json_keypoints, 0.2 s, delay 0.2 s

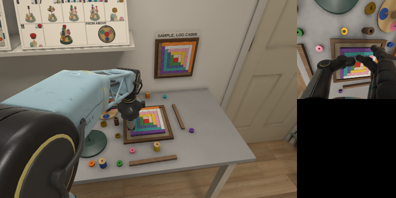R 607 48 79, 14 5 -99, 92 37 15, 3, tips 0 12 153, 30 82 181, 0 38 172, -30 96 177. Camera 92 -165 679, 75 19 -63, 25 -97 1
{"arm": {"points": [590.0, 41.2, 197.6, 596.3, 43.2, 77.2, 617.7, 51.8, 80.7], "thumb": [0.0, 11.9, 153.1], "index": [30.3, 81.6, 181.3], "middle": [0.0, 38.5, 172.2], "ring": [-30.3, 95.7, 177.2]}}

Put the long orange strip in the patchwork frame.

{"arm": {"points": [600.4, 47.7, 196.8, 604.7, 48.7, 76.0, 632.2, 59.8, 80.8], "thumb": [0.0, 12.4, 154.5], "index": [30.3, 74.2, 181.4], "middle": [0.0, 46.2, 176.1], "ring": [-30.3, 88.8, 179.5]}}
